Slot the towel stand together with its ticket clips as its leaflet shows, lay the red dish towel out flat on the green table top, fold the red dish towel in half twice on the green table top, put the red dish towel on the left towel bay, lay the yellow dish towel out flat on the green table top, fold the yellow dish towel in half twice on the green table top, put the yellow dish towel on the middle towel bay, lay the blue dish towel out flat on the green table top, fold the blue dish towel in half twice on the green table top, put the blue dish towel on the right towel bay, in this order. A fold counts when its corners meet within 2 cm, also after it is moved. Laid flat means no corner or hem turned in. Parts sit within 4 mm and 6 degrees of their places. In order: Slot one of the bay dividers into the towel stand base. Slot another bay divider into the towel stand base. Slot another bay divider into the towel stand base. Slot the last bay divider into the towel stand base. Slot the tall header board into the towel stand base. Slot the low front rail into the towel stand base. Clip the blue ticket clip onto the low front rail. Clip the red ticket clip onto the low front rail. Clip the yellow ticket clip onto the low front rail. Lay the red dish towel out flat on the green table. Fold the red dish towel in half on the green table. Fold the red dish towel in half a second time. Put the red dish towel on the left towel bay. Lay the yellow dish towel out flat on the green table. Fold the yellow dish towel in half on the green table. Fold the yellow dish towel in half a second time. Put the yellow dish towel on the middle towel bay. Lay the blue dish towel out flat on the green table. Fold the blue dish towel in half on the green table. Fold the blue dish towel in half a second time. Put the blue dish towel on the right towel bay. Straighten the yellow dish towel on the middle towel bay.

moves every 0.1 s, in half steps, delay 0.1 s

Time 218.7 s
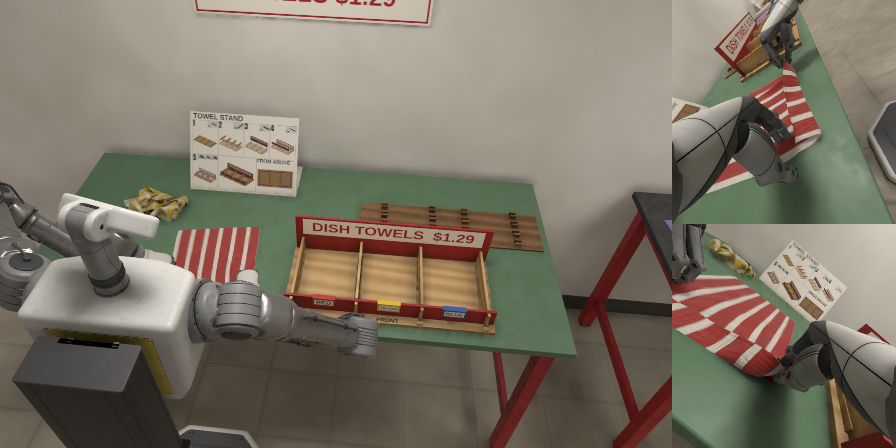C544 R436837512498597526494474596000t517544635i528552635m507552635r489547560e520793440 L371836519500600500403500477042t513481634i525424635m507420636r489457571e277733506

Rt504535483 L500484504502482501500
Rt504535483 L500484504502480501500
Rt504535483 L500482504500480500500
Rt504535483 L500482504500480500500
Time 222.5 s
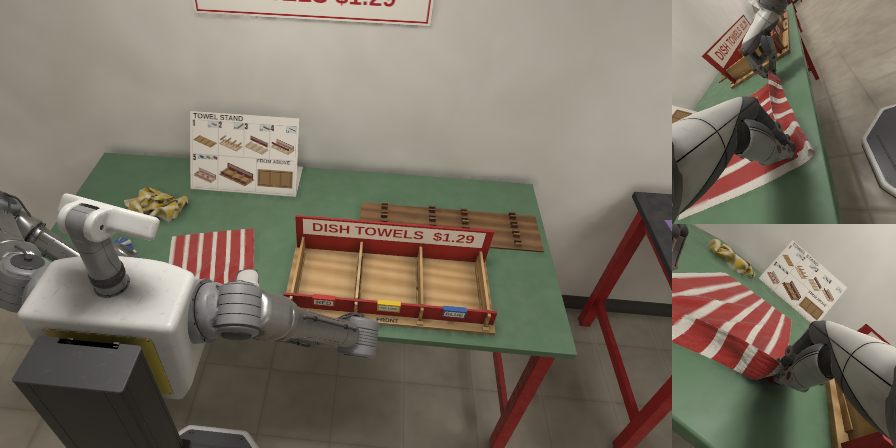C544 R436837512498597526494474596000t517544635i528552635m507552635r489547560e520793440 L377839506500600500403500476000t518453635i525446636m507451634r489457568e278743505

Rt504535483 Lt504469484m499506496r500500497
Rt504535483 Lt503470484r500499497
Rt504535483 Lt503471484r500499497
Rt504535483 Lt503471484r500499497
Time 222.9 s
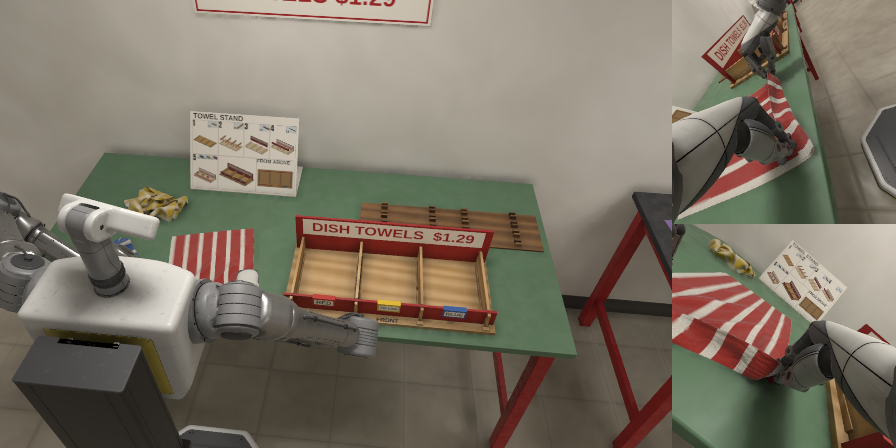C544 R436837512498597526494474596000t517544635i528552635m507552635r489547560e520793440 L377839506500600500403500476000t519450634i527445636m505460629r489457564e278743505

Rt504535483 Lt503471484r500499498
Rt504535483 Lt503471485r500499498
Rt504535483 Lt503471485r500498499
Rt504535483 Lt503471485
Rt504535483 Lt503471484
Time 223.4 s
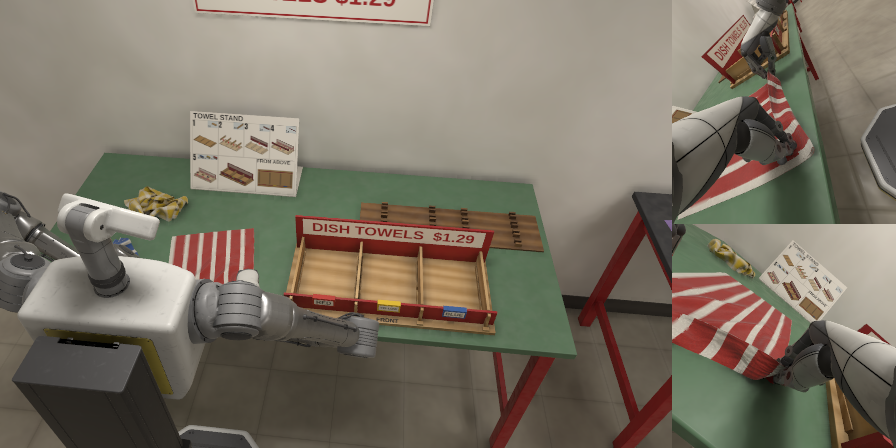C544 R436837512498597526494474596000t517544635i528552635m507552635r489547560e520793440 L377839506500600500403500476000t519449634i527445636m505460629r489454561e278743505

Rt504535483 Lt503471484
Rt504535483 Lt503471484
Rt504535483 Lt503471485
Rt504535483 Lt503471485
Rt504535483 Lt503471485
Rt504535483 Lt503471485
Rt504533485i493486494m498486492r500499501 L501500498500502500500t503471484
R499498497500498500500t501516492i497499499m499498496r500498504 L499498497t503471484
R500498496t498493498i498515501m500516500r500497508 L499496497500504500500t503471484
Rt497482499i498522501m500523500r500500508 L500496496500506500500t503471485
R501500494498498499500t496477500i499520500m500523501r500499506 L500496493500506500500t503471485
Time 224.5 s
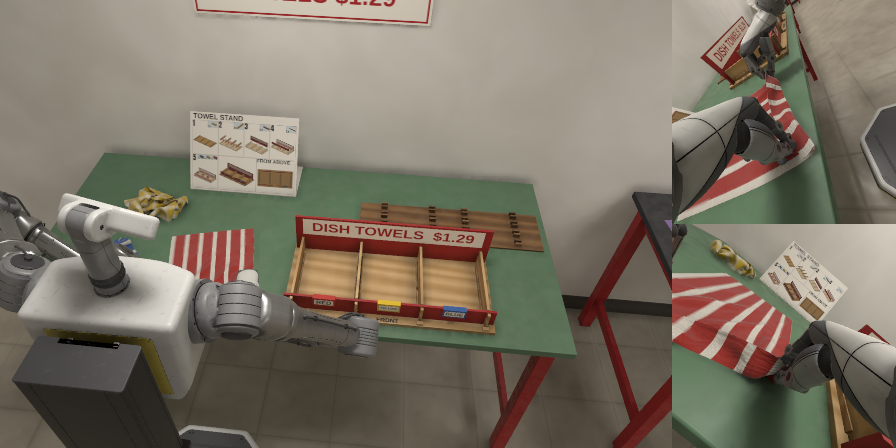C544 R436837512498597526493474596000t518545634i527556636m506556634r489545564e521793440 L377838505500600500403500477000t519449633i528445636m505460629r489454561e278743506

R501500487t497484501i499514499m500512501r500499504 L497496489501506498500t503471485
R499498481498496499500t499495500i499506499 L496496486501506498500t503471485
R499498478497494501500 L495498485500508500500t503471485
R499498478496494500500m500499500 L496498484500508500500t503471484
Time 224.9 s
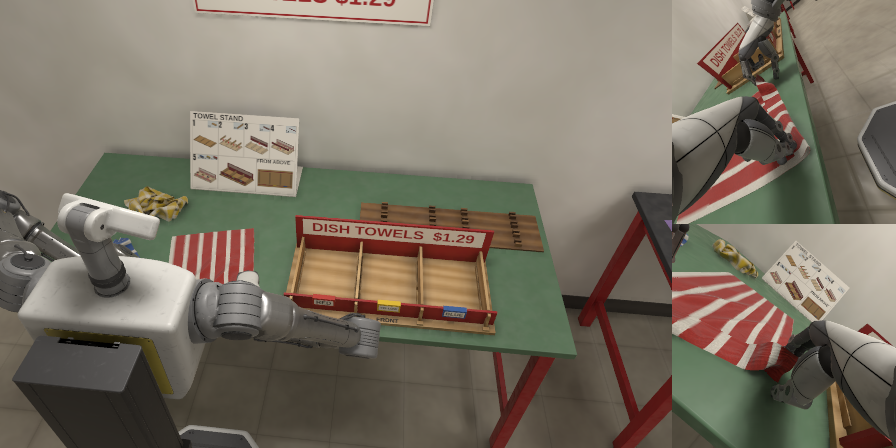C544 R436837509498597525492475596037t514524634i526576635m507577635r489544571e521792439 L377838504501600500402501482000t519449634i528445636m505460629r489454561e277742505

R499500478496494500500i500499500 L497498485500508500500t503471484
R499498478496494500500 L497498485500506500500t503471485
R499496478498494499500 L495496485500506500500t503471485
R499492478498494499500 L495494485500506500500t503472485
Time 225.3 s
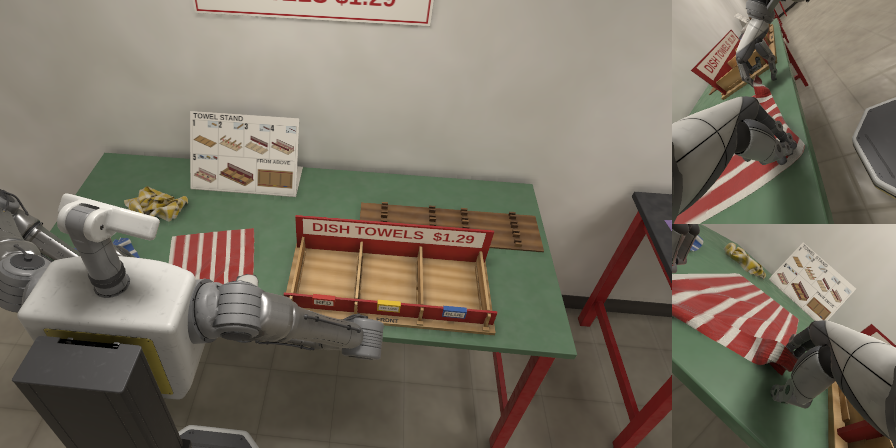C544 R436837505497598522487478597035t514525634i526576635m507576635r489543571e523791438 L376838501501600500401501488000t519449633i528445636m505460629r489454561e277741505

R499484481e508488502 L496488486500506500500t503471485
R501478487e508488507 L497484489500506500500t503471485
R501474489 L497480494t503471485
R499468495497498501500 L495474501499498502500t503471485
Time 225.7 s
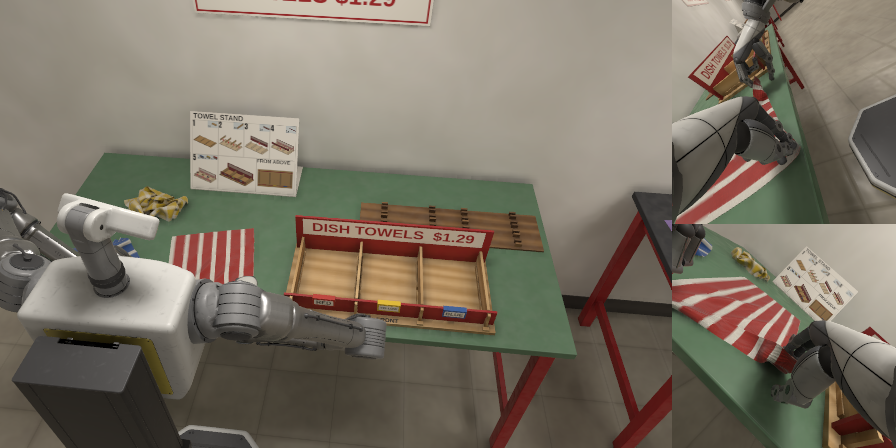C544 R436834501497598521485479597035t514525634i526576635m507576635r489543571e525789437 L375836498501600500400501492000t519449634i528445636m505460629r489454561e277739505

R499460506494496499500 L494464510499488502500t503471484
R502454517489492499500 L494456522500480500500t503471484
R503450523488490498500 L494452527500474500500t503471485e484466491
R495450520489490496500e496490532 L492454526500474500500t499505501i498501499m502485506r500501502
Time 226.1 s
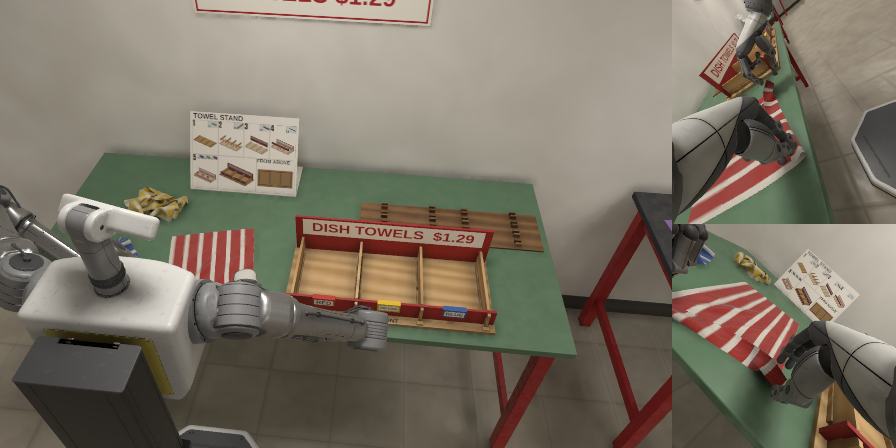C544 R436826502497599516481483597035t514525634i526576635m507576635r489543571e527785442 L374829501500600500401500484000t519449633i528445636m505460629r489454561e275733504

R494460515492494498500e440592456 L496464519502482501500t499506501i499500500r500502505
R497472510496496500500e381662402 L498474512502488501500i499500500m501487506r500502507
R508486502497500498500e371646403 L497482505500492500500t499505500r500502507
R510494499e421572448 L497492501500496500500t499503500i499503499
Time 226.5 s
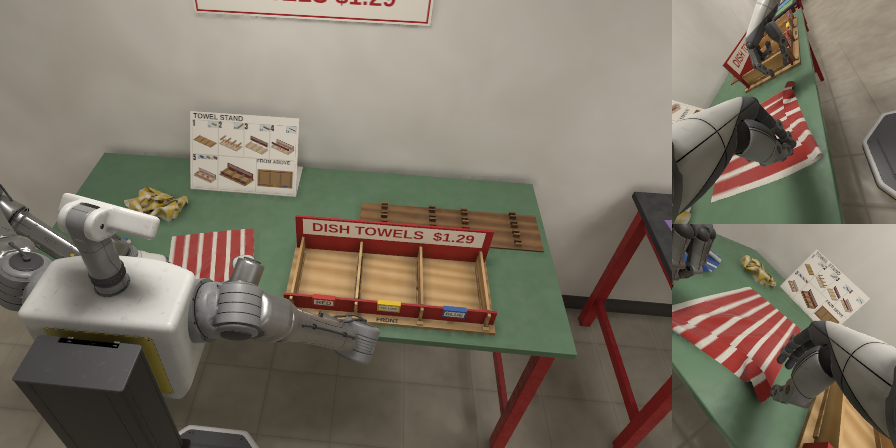C544 R435818506497600509475490596035t514525634i526576635m507576635r489543571e516799436 L373821505500600500405500470000t518451633i528442637m506453631r489456565e272727503

Re472522484 Lt500502500i499503499
R503502499 Lt500500499i499504499m500494503r500500499
R501502498500500500500 Lr500499498
Lr500499497
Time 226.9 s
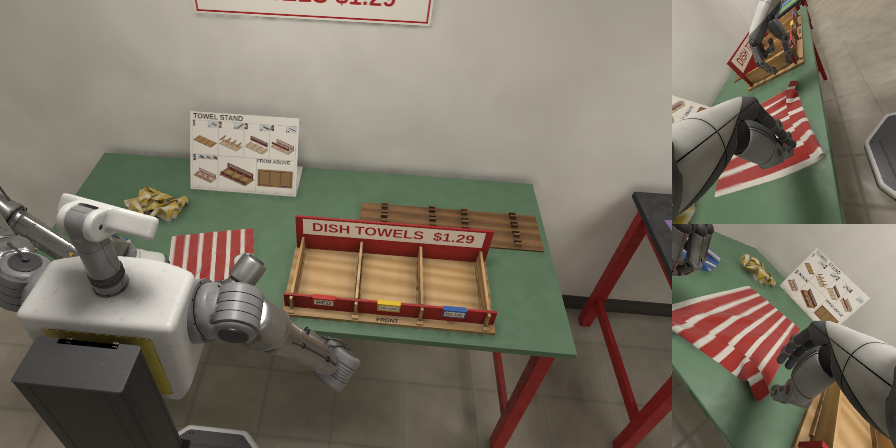C544 R437817506498600508476491597035t514525634i526576635m507576635r489543571e506809429 L373820506500600500405500468000t518451633i527443637m506452632r489457569e272727503

hold
R499498502t500502501i500498501m500496500 L499498502500498500500t500502500i500500499m500492503
R499500509t500503500i500499500m500498499 L499500509500494500500t498510501i500493500m500485504r500500502
R500500523t501513497i499494499m500493498r500500498 L500500521500488500500t497519501i500485500m500482503r500501504
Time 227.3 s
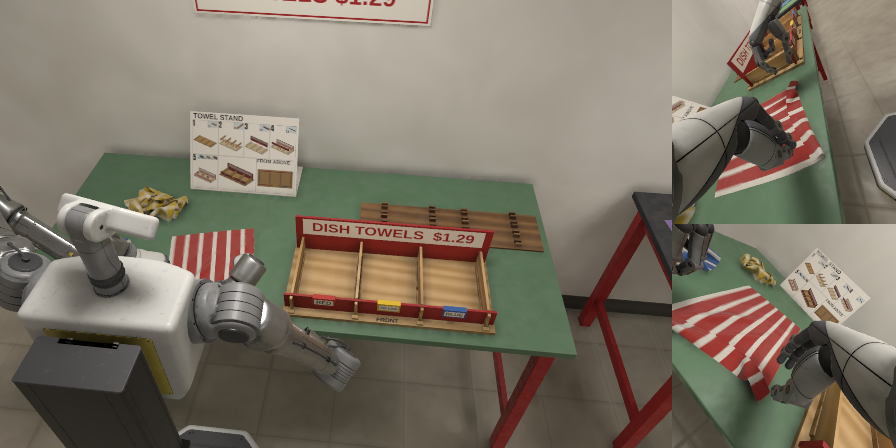C544 R436817506498600508476492597034t514525634i526576635m507576635r489543571e506808429 L373820506500600500405500468000t518452632i527444636m506452632r489456566e272727503

R499502538500502500500t500502500i500498500m500499500r500500501 L498502531500480500500t497519501i500484501m500481502r500501505
R497504549498502499500t500506499i500497500m500497500r501500500 L497502542501474498500i500485501m500487501
R496504555498502499500t500512497i500494499m500495499r500501498 L497502546501472498500i499495499
R497504558498502499500t499497500i500501500m500501500r500500501 L495502550502470501500t500501500m500498500
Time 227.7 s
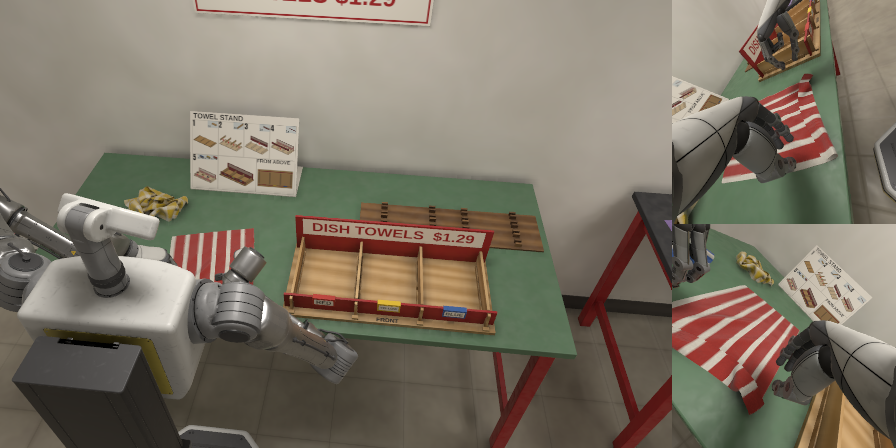C544 R436818514498600507476492597024t515531634i525572635m507572635r489543571e504808435 L372821513500600500410500455027t515471633i527428637m506429636r489457571e271729502

R497504558498504499500m500503501r500500501 L496502551502470501500m501500500
R498504559t498490502 L496502551502470501500
R496504560499502502500t499496501 L496502551502470501500t500499501e511510509
R496504560499502502500 L496502551503468499500i499501500e515510511
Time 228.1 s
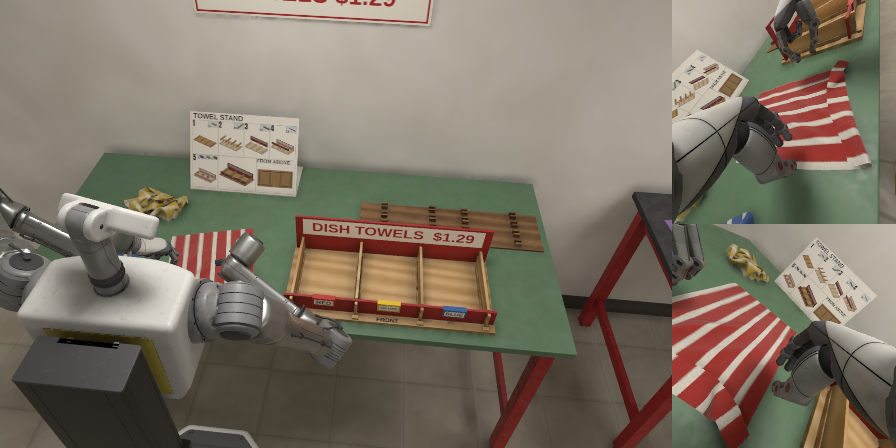C544 R435820527499600505478495597027t515530633i525572635m507572635r489544571e500807446 L371822524500600500423500437029t515473633i526427636m506427636r489457572e272732502

R498504559500502500500 L496502551501468498500
R498504559500502500500 L496502551500470500500
R496504560500502500500 L496502551502470501500
R496502560500504500500 L496502551502470501500
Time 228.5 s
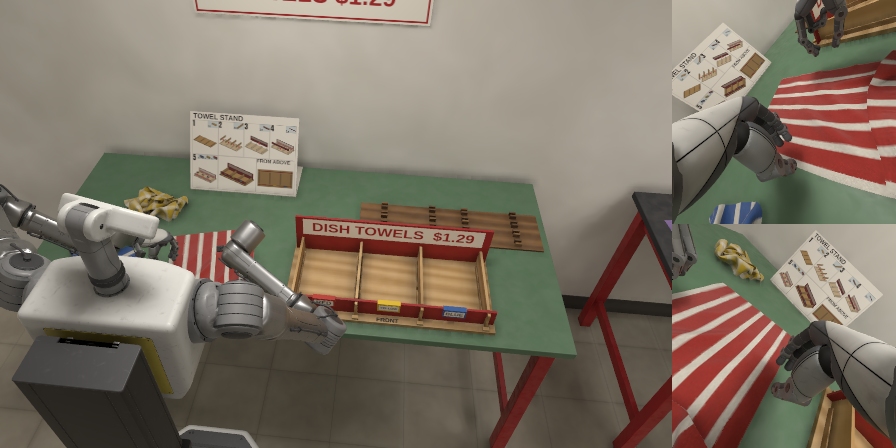C544 R434821541499600504480496598028t515529634i525573635m507573635r490544571e497805455 L370822536501600499439500420028t515472634i525428636m507427636r489457572e275733504

R497502558500504500500 L497502549502470501500
R497504558500502500500 L496502551502468501500e525508517
R497504558498502499500 L496502551502468501500e529508519
R497504561 L496500551502470501500e527508518
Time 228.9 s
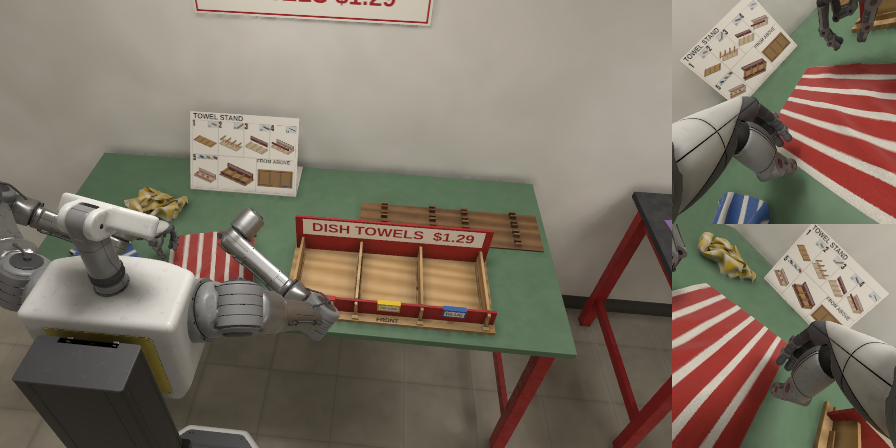C544 R433822554499600502482497598028t515529634i525573635m507573635r490544571e492802464 L368823547500600500459500409028t515472634i525428636m507427636r489457572e278735507

R498506559500502500500 L497502549500470500500e525508517
R497504558500502500500 L498502552501470498500e531510518
R497504558500504500500 L497504549502470501500
R495510557 L496510548502470501500
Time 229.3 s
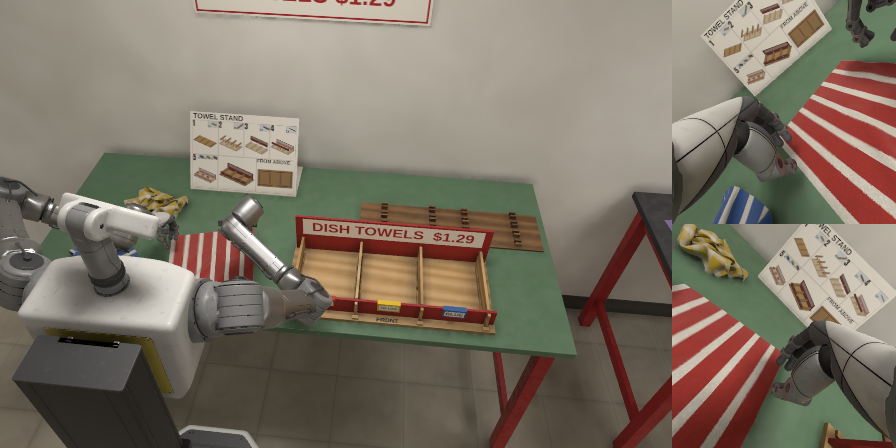C544 R432824567500600501483499599028t515529634i525573635m507573635r490544571e487798473 L367824559501600499481500402028t515472634i525428636m507427636r489457572e284737511

R495522553 L496520548502470501500
R497532546501500498500 L496532544502470501500
R496540539 L497538537502474501500
R498538529 L498538529502480501500e533532510
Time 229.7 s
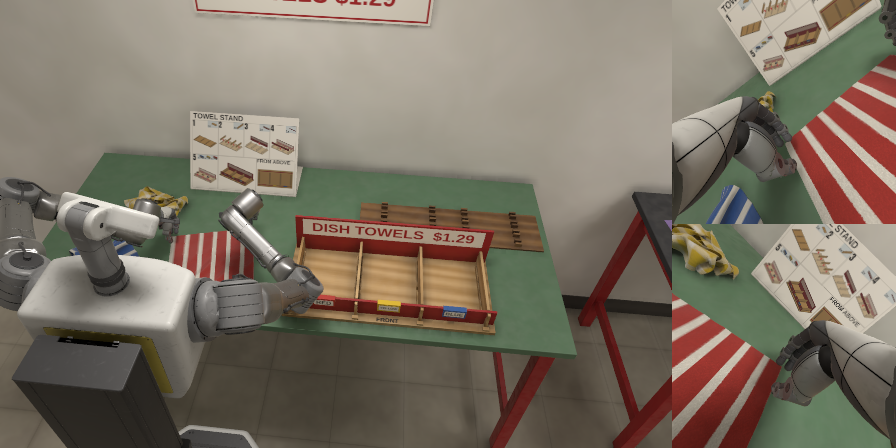C544 R430829579500600500484500599028t515529634i525573635m507573635r490544571e481794480 L366829569500600500504500400028t515472634i525428636m507427636r489457572e290742514

R499532518 L499530518502486501500e526522508
R500522507 L500520507
R500516500 L500514500
R499512497 L500512500500498500500
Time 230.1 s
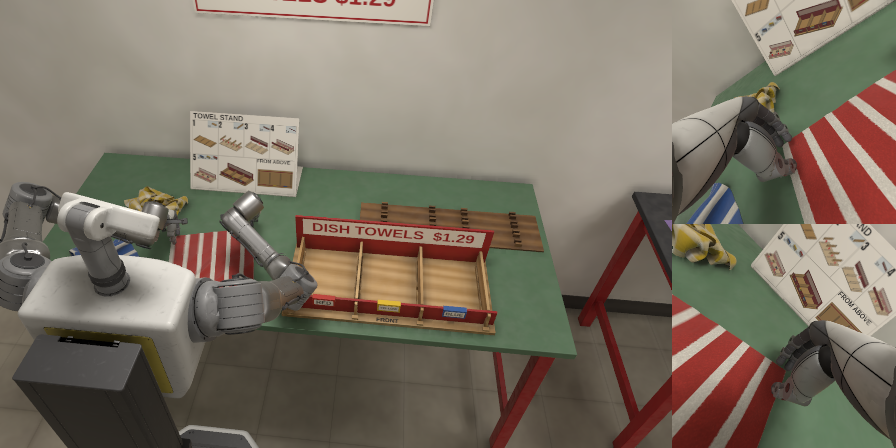C544 R430836584500600500484500599028t515529634i525573635m507573635r490544571e477794482 L365836574500600500515500401028t515472634i525428636m507427636r489457572e295747515

R499510497 L501510498
R501508498 L501508498
R501506498 L501504498
L501502498
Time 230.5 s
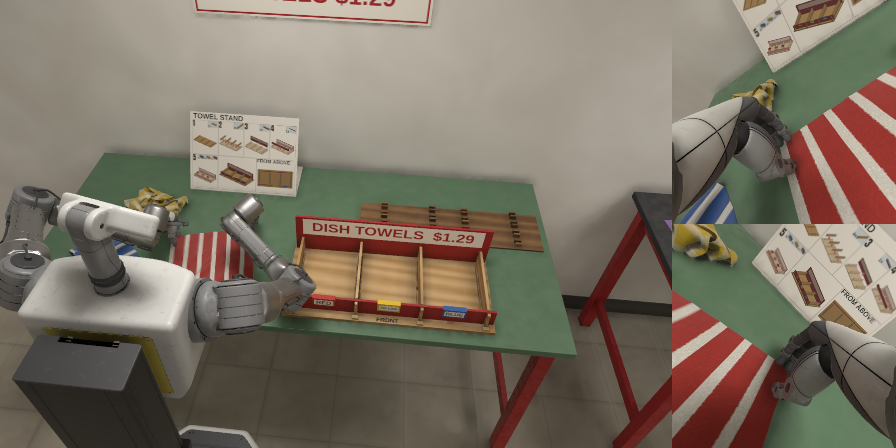C544 R430838584500600500484500599028t515529634i525573635m507573635r490544571e476795481 L365839574500600500516500401028t515472634i525428636m507427636r489457572e296749515

hold
Li501499500m500500499
hold
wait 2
R501500498 L500500496504500500500i500498500m500500501
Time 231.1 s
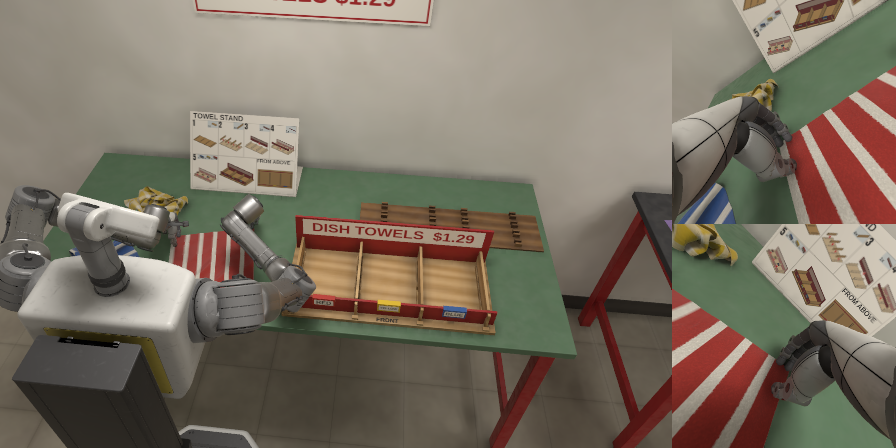C544 R430839584500600501484500599028t515529634i525573635m507573635r490544571e476795481 L365839575500600500516500401028t515472634i526428635m507428635r489457572e296749515

L500502496506500501500
L500502496504500500500
L501502498i500501500
Li500501500
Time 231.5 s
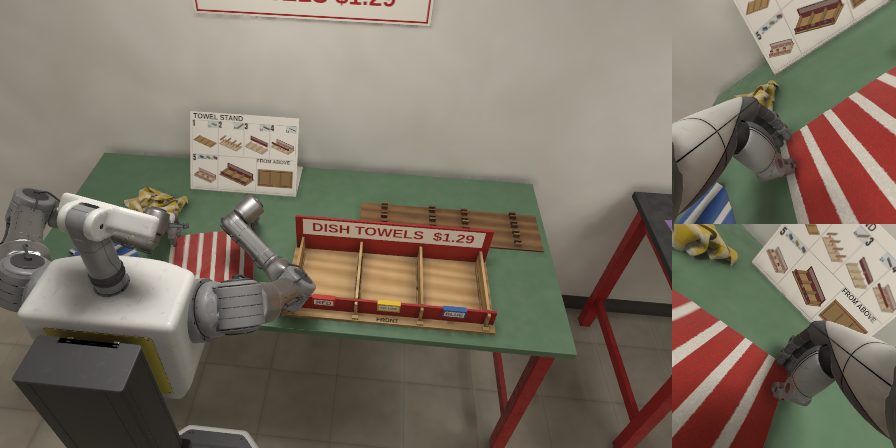C544 R430839584500600501484500599028t515529634i525573635m507573635r490544571e476795481 L365839574500600503516503401028t515472634i526427635m507428636r489457572e296750515

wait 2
Rt501503500i500497500m500496500 Lt501497500i500503500m500504500
Rt501505500i500496500m500495500 Lt501495500i500505500m500506500
Ri500496500m500495500
Rt501504500i500496500m500495500 Lt501495500i500505500m500506500
Rt501503500i500496500m500495500 Lt501496500i500505500m500506500
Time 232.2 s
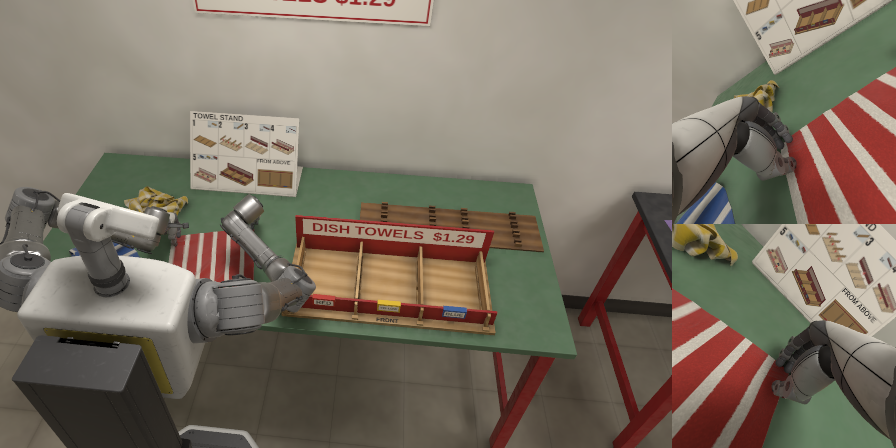C544 R430839584500600501484500599021t516532634i525569635m507568635r490544571e476795481 L366839574500600503516503401020t515469634i526431635m507433636r489457572e296750515

Rt501503500i500496500m500495500 Lt501496500i500505500m500506500
Rt501504500i500495500m500494500 Lt501496500i500505500m500506499
Rt501504500i500495500m500495500 Lt501495500i500505500m500506499
Rt501504500i500495500m500494500 Li500505500m500506500
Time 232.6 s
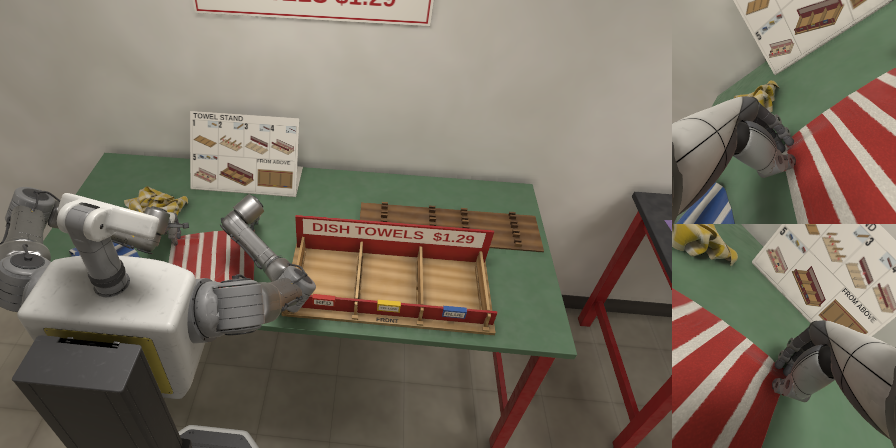C544 R430839584500600501484500599013t516535634i525565635m507563636r490544571e476795481 L366839574500600503516503401010t516465634i526437635m507439636r489457572e296750515

Rt501505500i500495500m500494500 Lt501495500i500506500m500505500
Ri500495500m500494499 Lt501495500i500506500m500505500
Rt501505500i500495500m500494499 Lt501496500i499507499m500505500
Rt501505500i500494500m500494500 Lt501497499i499506498m500503499
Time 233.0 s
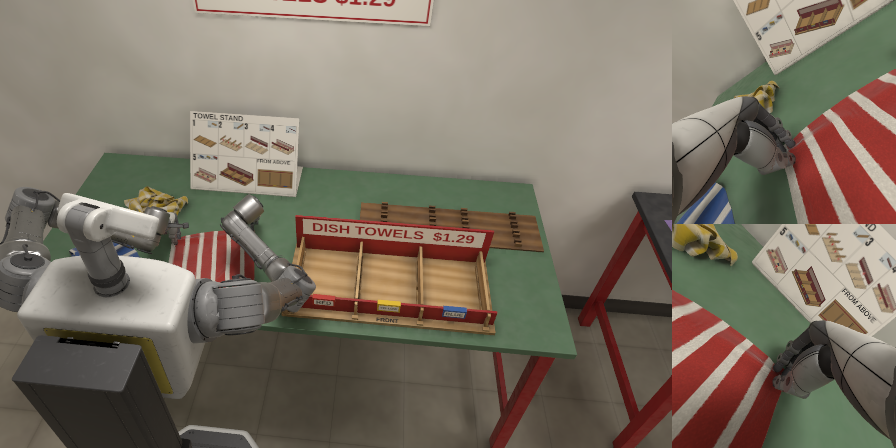C544 R430839584500600501484499599003t517539635i526559636m507556636r490544571e476795482 L366839574500600503516503401003t516463635i526442636m507444636r489457572e296750515

Rt501506500i500494499 Lt502484495i498509497m499508496r500500498
Rt501506500i500495499 Lt503472489i496513495m498513492r500500497
Rt501507500 Lt505464484i495516493m498517490r500500497
Rt501507499i499498499m500499499 Lt504467484r500500497
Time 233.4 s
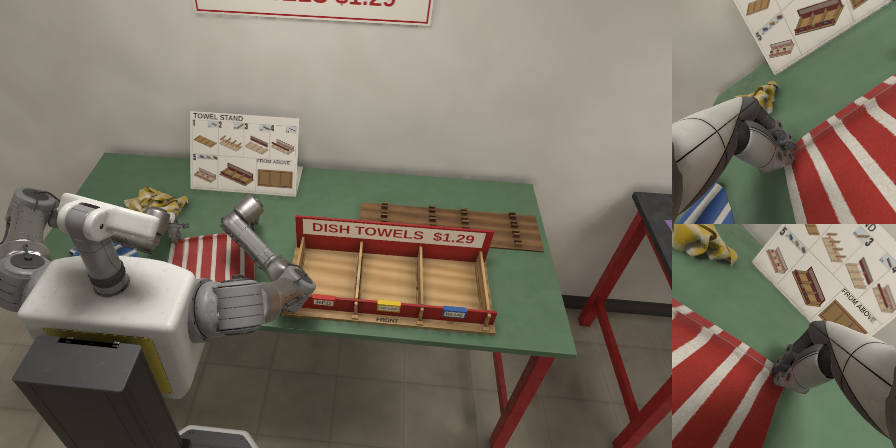C544 R430839584500600501484499599000t517542635i526554636m507551636r490544571e476795482 L366839575500600503516503401000t517459634i526446636m507447636r489457570e296750515

Rt502516494i497493497m499494496r500500499 Lt504467485r500500497
Rt503528488i495487495m498488493r500500497 Lt504468485i498518492r500500497
Rt505537482i494483492m498485490 Lt504468485r500500497
Rt504535483r500500497 Lt504468484i498519491r500499497
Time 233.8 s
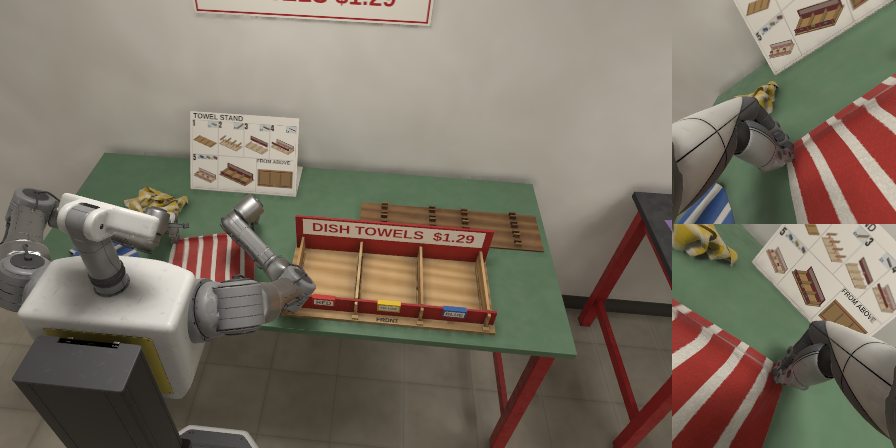C544 R430839584500600500484500599000t518545635i525551635m507550635r490544570e476795482 L366839575500600503516503401000t517458634i522444636m506449635r489457566e296750515

Rt504534483r500500497 Lt504468484r500499497
Rt504531484r500500497 Lt504468485i497519492r500499497
Rt503528485i492483492m499497498r500500497 Lt504469486i494516493
Rt503527485r500500497 Lt504469485r500499498
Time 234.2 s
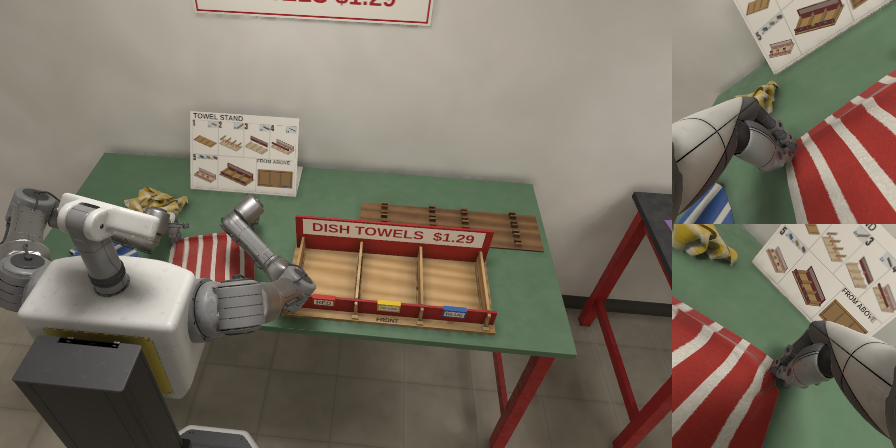C544 R430839584500600501484500599000t519552633i529554636m505539628r490544566e476795481 L366839574500600503516503401000t517457634i527446635m506449634r489456563e296750515

Rt503527485i492482492m500498499r500501497 Lt504469485
Rt503528485i494479491m500498499r500501497 Lt504469485i495517492r500498499
Rt503527485 Lt504469485
Rt503527485r499501498 Lt504469485
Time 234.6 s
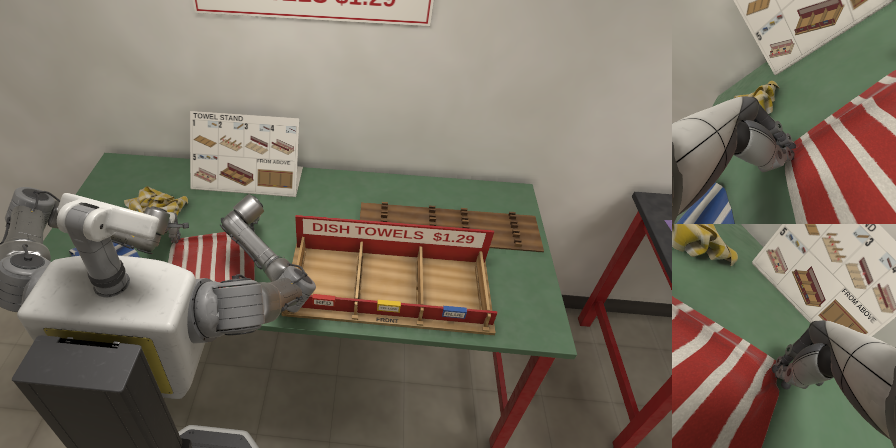C544 R430839584500600501484499599000t519552633i527557637m505539628r490544563e476795481 L366839574500600503516503401000t517457634i526446636m506449635r489454561e296750515

Rt503527485 Lt504469485
Rt503527485r500501499 Lt504469485
Rt503527485r500501499 Lt504469485
Rt503527485 Lt504469485i493516493
Rt503527485 Lt504469485
Rt503527485 Lt504469485m499514491
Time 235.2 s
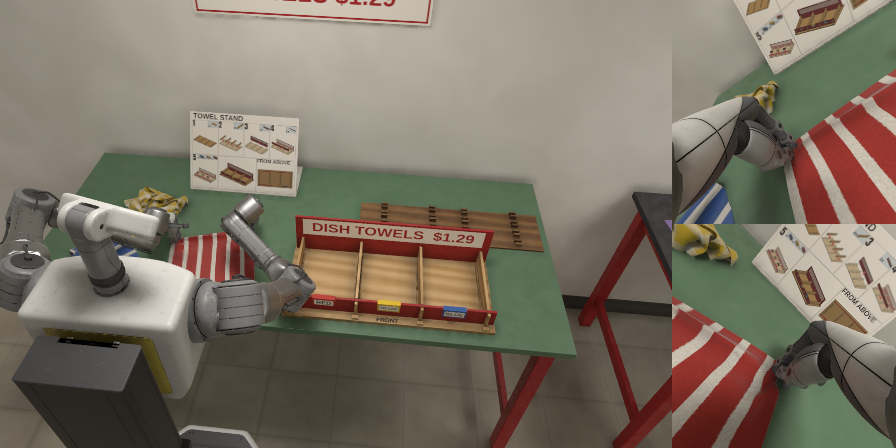C544 R430839584500600501484499599000t519552633i527557636m505539628r489546560e476795481 L366839574500600503516503401000t517456634i529447635m506449635r489453560e296750515

Rt503527485 Lt504468485
Rt503527485 Lt504468485
Rt503527485 Lt504468485
Rt503527485 Lt504468485
Rt503527485 Lt504468485
Rt503527485 Lt504468485
Rt503527485 Lt504468484
Rt503527485 Lt504468484m499515491
Rt503527485 Lt504468484
Rt503527485 Lt504468484
Rt503527485 Lt504468484
Rt503527485 Lt504468484
Rt503527485 Lt504468484
Rt503527485 Lt504468484
R501496498t502523488i494482493m500502501r500500501 Lt504468484
R501488498t499505496i498496498m501515505r500498505e505490507 Lt504468484
R501484498t497485501i501510499m503528508r500497507 Lt504468484
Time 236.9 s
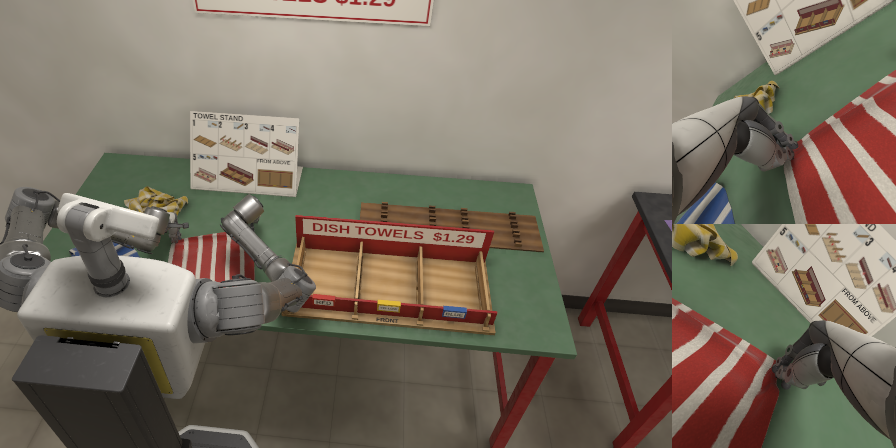C544 R430839584500600501484499599000t519552633i527557636m505539628r489546560e476795481 L366839574500600503516503401000t517456634i529448635m506449635r489453560e296750515

Rt497480501i503515499m502532508r500499506 Lt504468484
Rt496477502m501524505r500499506 Lt504468484
Rm500513501r500500505 Lt504468484
Lt504468485
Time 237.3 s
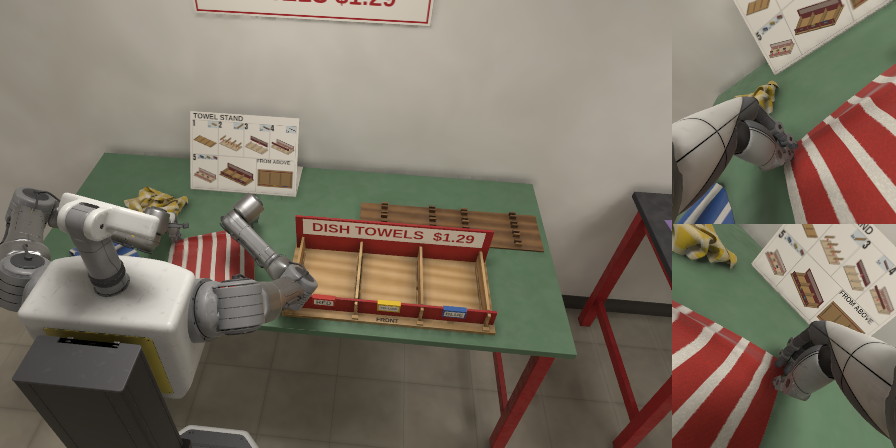C544 R430837584500600501484500599020t516534634i526571636m507569636r489544568e477794482 L366839574500600503516503401000t517456634i529448635m506449635r489453560e296750515

Lt504468484
Lt504468484
Lt504468484
Lt504468484
Lt504468484
Lt504468485
Lt504468485
Lt504468484
R498498499 Lt504468484
R497498501 Lt504468484
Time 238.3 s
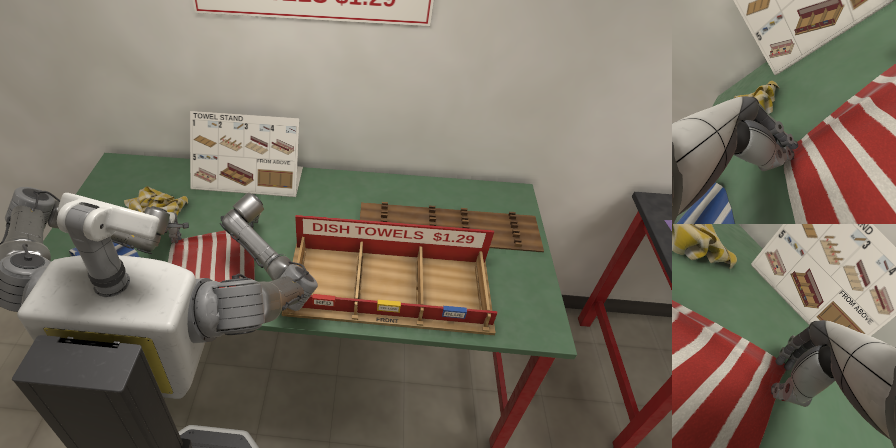C544 R430837584500600501484500599030t515528634i526573636m507574636r489544571e477794482 L366839574500600503516503401000t517456634i529448635m506449635r489453560e296750515

R495500504499498502500 Lt504468484
R493502505 Lt504468484
R490504506500496500500 Lt504468484
R491506504 Lt504468484
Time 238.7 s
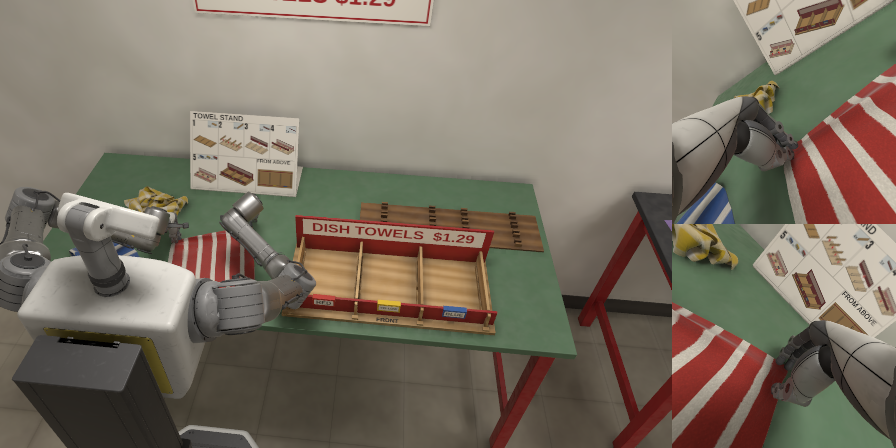C544 R428838585500600500483500599030t515528634i526573636m507574636r489544571e476793483 L366839574500600503516503401000t517456634i529448635m506449635r489453560e296750515

R496506502500498500500 Lt504468484
R498506499 Lt504468484
Lt504468484
Lt504468484
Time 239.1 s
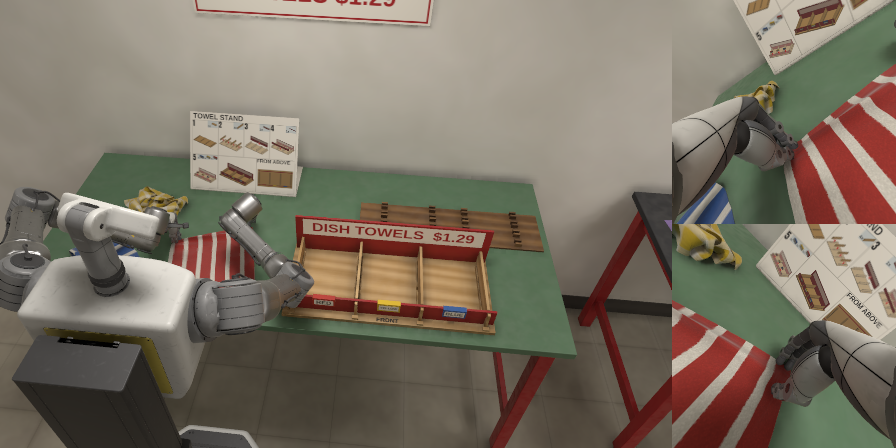C544 R427839586500600500482500598030t515528634i526573636m507574635r489544571e475793484 L366839574500600503516503401000t517456634i529448635m506449635r489453560e296750515

Lt504468484
Lt504468484
Ri499501499 Lt504468484
R501502498 Lt504468484
R501504498 Lt504468484
Rm499500500 Lt504468484
R501504498 Lt504468485
Lt504468485
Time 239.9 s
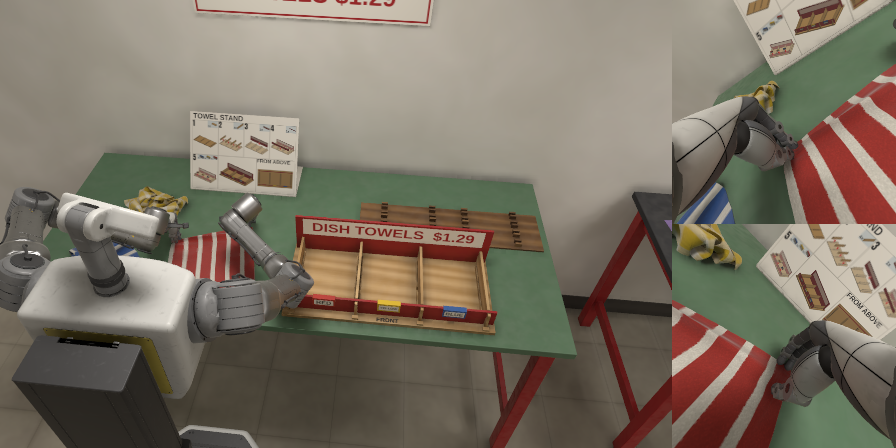C544 R427839586500600500482500598030t515528634i525574635m507574635r489544571e475793484 L366839574500600503516503401000t517456634i529448635m506449635r489453560e296750515

Rt500501500i501502501 Lt504468484
R501506498t500505499i500499500m500498499r500500499 Lt504468484
Rt501509498i500497500m500496499r500500497 Lt504468484
Rt501508498 Lt504468484
Rt500505499i500498500r500500497 Lt504468484
Rt499493502i500501501m500503501r500500503 Lt504468484
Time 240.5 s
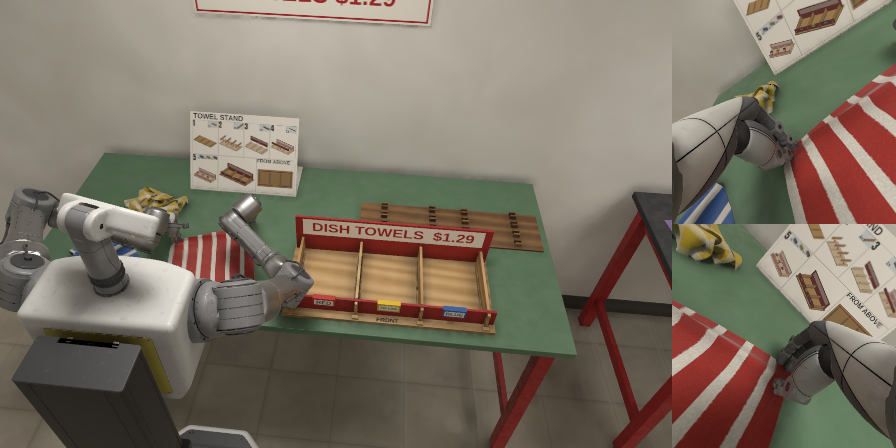C544 R427839586500600500482500598020t516535632i525573635m506570634r489544569e474793484 L366839574500600503516503401000t517456634i529448635m506449635r489453560e296750515

Rt499496502i500499500m501500501 Lt504468484
Rt500499501i500497500m500497501 Lt504468484
Rt500503500i500496500 Lt504468484
Rt500503500m500495500 Lt504468484
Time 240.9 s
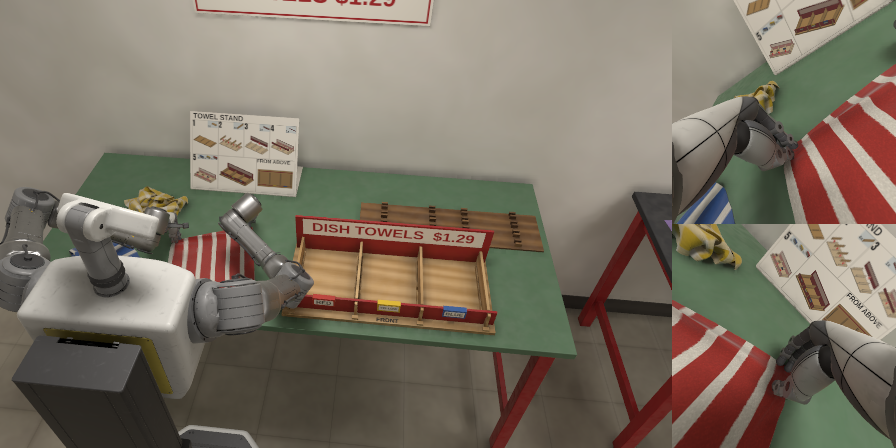C544 R427839586500600500482500598022t516532634i525571635m507569635r489544572e474793484 L366839574500600503516503401000t517456634i529448635m506449635r489453560e296750515

Ri500496500m500495500 Lt504468484
Rt500503500i500496500 Lt504468484
Ri500496500m500495500 Lt504468484
Rt500503500i500496500m500495500 Lt504468484
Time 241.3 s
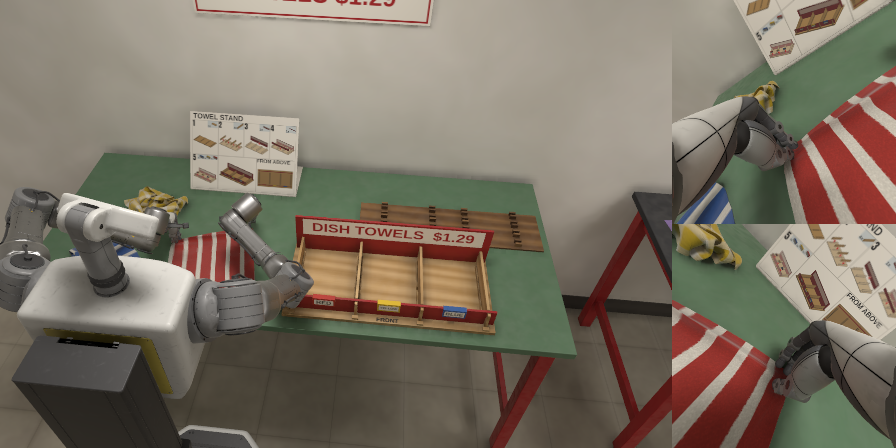C544 R427839586500600500482500598015t516535634i525567635m507564635r489544572e474793484 L366839574500600503516503401000t517456634i529448635m506449635r489453560e296750515

R502504497t501503500i500496500 Lt504468484
Rt501503500i500496500m500495500 Lt504468484
R501506498t501504500i500496500m500495500 Lt504468484
Ri500495500 Lt504468484
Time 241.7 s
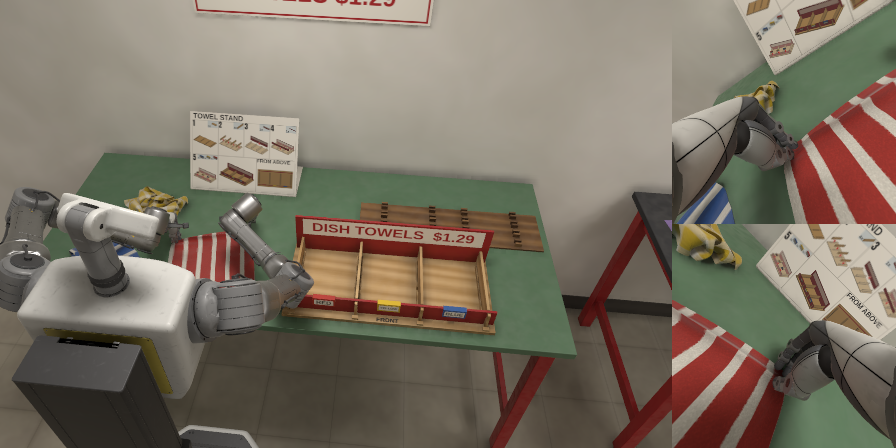C544 R427839586500600500482500598007t516538634i525563635m507558635r489544572e475793484 L366839574500600503516503401000t517456634i529448635m506449635r489453560e296750515

Rt501504500m500495500 Lt504468484
R502506497t501504500i500495500m500495500 Lt504468484
Rt501505500i500495500 Lt504468484
Rt501505500i500495500 Lt504468484
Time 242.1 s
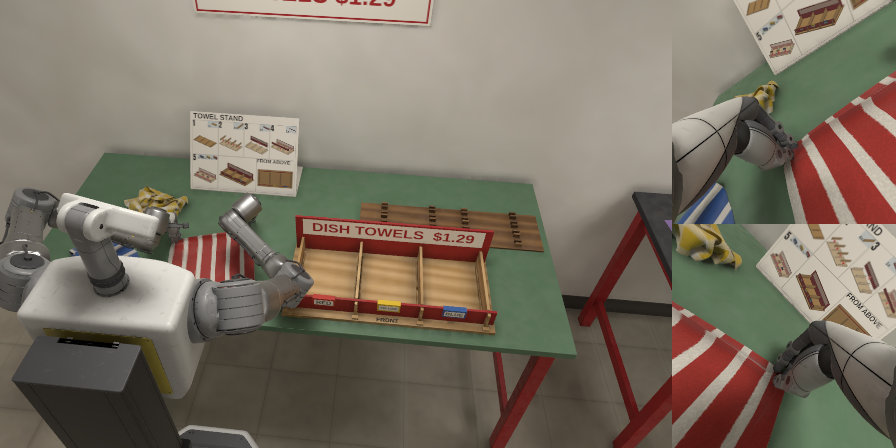C544 R427839586500600500482500598000t517540635i525558636m507554636r489544572e474793484 L366839574500600503516503401000t517456634i529448635m506449635r489453560e296750515

R502506497t500501499i500494499m500499499 Lt504468484
Rt501508498i499497499m500496498r500500499 Lt504468484
Rt502520493i497491496m499489495r500500497 Lt504468484
Rt504532487i496487494m498484492 Lt504468484
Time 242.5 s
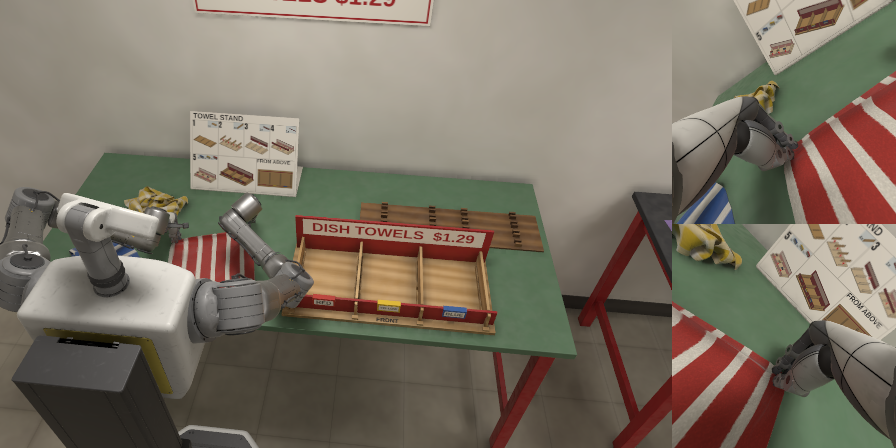C544 R427839586500600500482500598000t517540635i526554636m507554636r489544572e474793484 L366839574500600503516503401000t517456634i529448635m506449635r489453560e296750515

Rt504535484i496484493m497483490r500500497 Lt504468484
Rt504535484r500500497 Lt504468484
Rt503529485r500500497 Lt504468484
R503504499t503529485r500500497 Lt504468484
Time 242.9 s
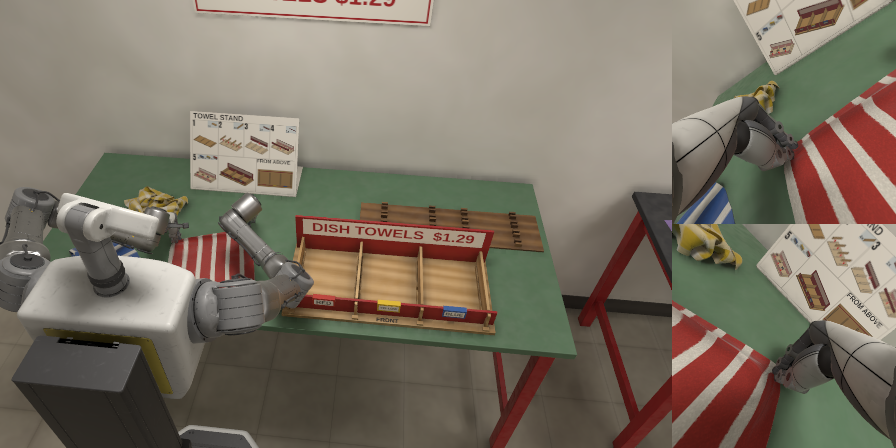C544 R427839586500600500482500598000t518547633i525554636m506545632r489544567e475793484 L366839574500600503516503401000t517456634i529448635m506449635r489453560e296750515

Rt503528485i496483492m499492495r500501497 Lt504468484
Rt503528485r500501497 Lt504468484
Rt503528486r500501497 L499502497t504468484
R504500498t503527486r500501497 L499500497t504468484
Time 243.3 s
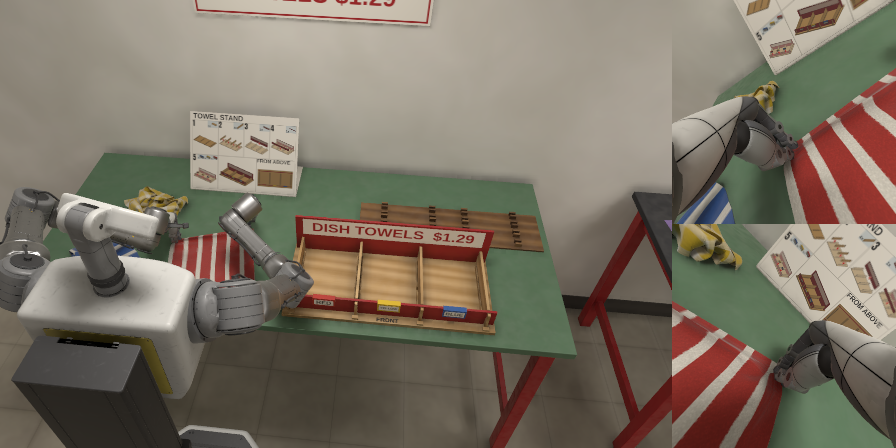C544 R427839586500600500481500598000t518548633i523556636m505541630r489545563e475793484 L365839574500600503516503401000t517456634i529448635m506449635r489453560e296750515

R505496496t503527486m499496497 L499496497t504468485
R503490495500502500500t503527486r500501498 L500490496499502502500t504468485
R501482494t503527486r500501499 L501482494t504468485
R500474493500502500500t503527486 L502476492497500501500t504468484
